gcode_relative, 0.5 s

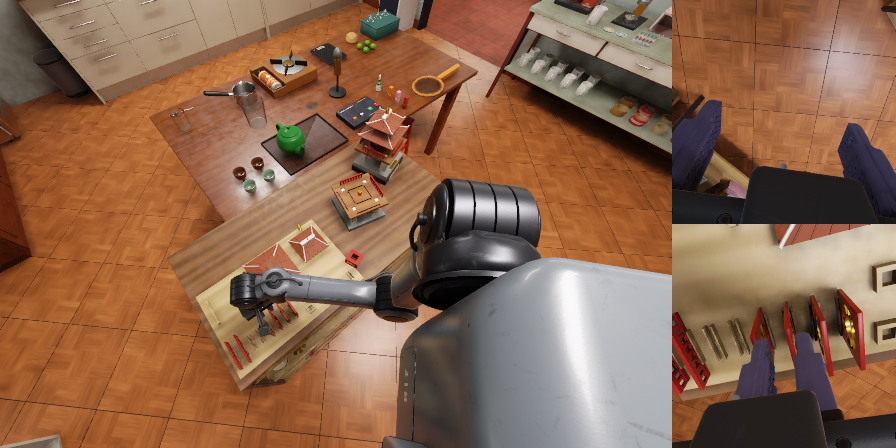R 421 -205 919, 0 0 -100, -69 -73 0, 20. L 320 480 1028, 0 0 -100, 0 -100 0, 94. Base. Head -80 60. Camera 172 -65 1772, 9 -49 -87, -98 -18 0

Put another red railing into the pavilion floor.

T1 G91 G1 X50.8 Y95.5 Z-24.8 A-0.1 B0.0 C2.1 S19.7
